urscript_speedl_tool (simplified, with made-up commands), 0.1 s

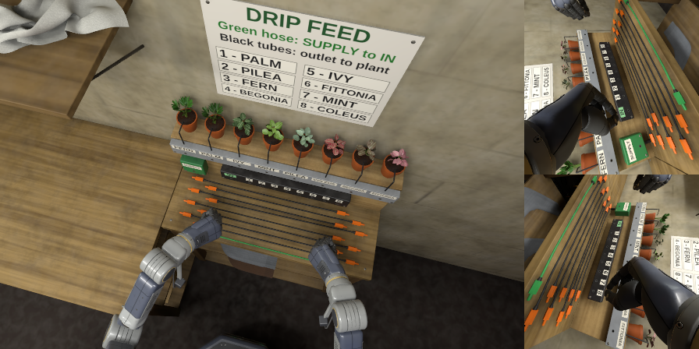R 201 1042 198, 45 64 63, -81 -1 58, 0, tips 16 40 122, 17 54 123, 6 44 73, -10 40 65, -21 39 59. L -152 1042 287, -9 63 77, -99 0 -12, 0, tips 16 -41 122, 17 -52 123, 6 -44 73, -10 -40 65, -21 -39 59. Base. Camera 1985, 1 93 38, 100 -1 0

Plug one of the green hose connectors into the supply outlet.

right: speedl(in_tool([0.031, -0.033, 0.023, 0.45, -0.02, 0.40]), a=5)
right: rq_move(255)
right: set_thumb([0.009, 0.069, -0.029])
right: set_index([0.010, -0.068, -0.029])
right: set_middle([0.000, -0.010, -0.011])
right: set_ring([0.000, 0.000, -0.016])
right: set_little([0.002, 0.000, -0.018])
left: speedl(in_tool([0.049, 0.014, 0.019, -0.52, -0.11, -0.41]), a=5)
left: rq_move(255)
left: set_thumb([-0.015, 0.030, 0.017])
left: set_index([-0.014, -0.037, 0.015])
left: set_middle([0.000, -0.001, -0.009])
left: set_ring([0.000, 0.000, -0.009])
left: set_little([-0.004, -0.010, -0.008])
set_base([0.000, 0.000, 0.00])
